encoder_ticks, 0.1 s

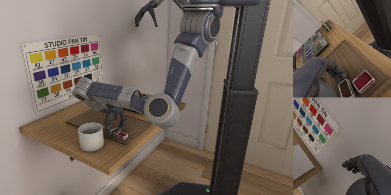R joints 92 88 -45 111 93 -98 18, 366 -383 409, 0 0 -100, 100 0 0, 96, tips 15 -12 123, 21 106 124, 4 106 125, -13 107 122, -28 104 102. L joints 55 41 -74 77 76 -100 -102, 391 196 27, -1 -1 -100, 52 86 -1, 44, tips 15 -17 124, 24 -76 125, 6 -76 125, -10 -40 66, -21 -39 60. Torso joints 674. Base. Camera 117 965 495, 17 -91 -37, -98 -18 0
3099,3047,1539,3312,3103,934,2254,96,15,-12,123,21,106,124,4,106,125,-13,107,122,-28,104,102,2669,2513,1209,2927,2909,906,884,44,15,-17,124,24,-76,125,6,-76,125,-10,-40,66,-21,-39,60,674,0,0,2048

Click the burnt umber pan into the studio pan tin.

3098,3047,1539,3312,3103,934,2254,96,15,-12,123,21,106,124,4,106,125,-13,107,122,-28,104,102,2669,2513,1209,2928,2909,906,884,34,15,-22,124,24,-71,125,6,-72,125,-10,-40,66,-21,-39,60,674,0,0,2048
